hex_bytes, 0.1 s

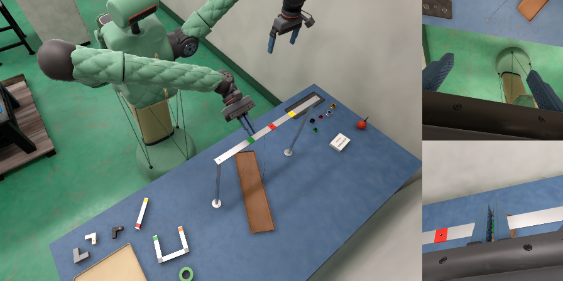R 149 704 516, 51 48 -71, -81 -1 -59, 5. L 294 610 891, 0 100 0, -85 0 -53, 110. Camera 1204, 0 83 56, 100 0 0

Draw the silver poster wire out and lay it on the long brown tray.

90380277D800800800FFF800800800800800800000
